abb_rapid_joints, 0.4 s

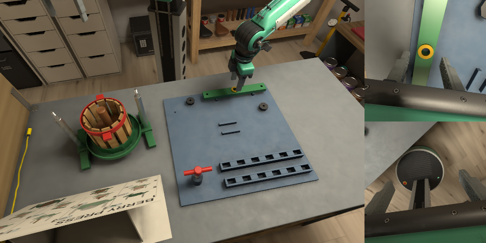R joints 93 42 -80 131 -80 98 -90, 401 -135 330, 0 0 -100, 0 -100 0, 110. L joints 90 98 -126 134 64 -66 -21, 291 442 83, -1 0 -100, 88 47 -1, 52. Torso joints 758. Base. Camera 922 426 684, -53 -18 -83, -30 95 -2
T_ROB_R: MoveAbsJ [93.0,41.8,-79.9,131.2,-80.4,97.6,-89.7], vmax, fine, tool0;
T_ROB_R: g_MoveTo 110.0;
T_ROB_L: MoveAbsJ [90.5,98.0,-126.0,133.6,64.3,-65.6,-20.6], vmax, fine, tool0;
T_ROB_L: g_MoveTo 51.8;
Set_torso [757.9];
Set_base [0.0,0.0,0.0];

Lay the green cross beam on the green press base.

T_ROB_R: MoveAbsJ [92.9,41.8,-79.9,131.3,-80.4,97.6,-89.7], vmax, fine, tool0;
T_ROB_L: MoveAbsJ [81.6,93.6,-125.0,129.9,59.8,-58.2,-17.0], vmax, fine, tool0;
Set_base [0.1,-0.1,0.0];
